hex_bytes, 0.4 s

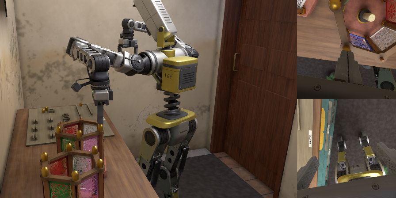R -117 302 1768, 0 100 0, 72 0 69, 110. L -163 395 985, 0 100 0, -27 0 96, 0. Base. Camera 633, 1 30 95, 100 -3 0

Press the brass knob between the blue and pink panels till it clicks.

8008008008008008000008057FD844800800800FFF800800800
